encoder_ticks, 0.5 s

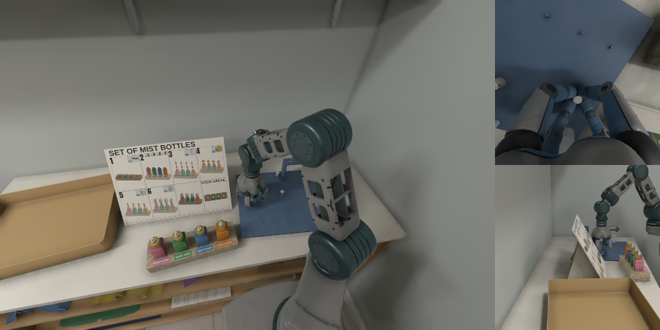R joints 40 -65 24 114 0 42 -39, 512 44 27, 0 0 -100, 44 90 0, 14, tips 0 -16 158, 16 0 157, 0 17 158, -16 0 158. Torso joints 542. Base. Camera 21 148 717, 71 -13 -70, -18 -98 0
2501,1313,2323,3345,2047,2526,1606,14,0,-16,158,16,0,157,0,17,158,-16,0,158,542,0,0,2048

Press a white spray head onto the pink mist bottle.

2483,1305,2272,3343,2047,2579,1631,0,0,-6,152,3,0,150,0,3,150,-2,0,150,542,0,0,2048
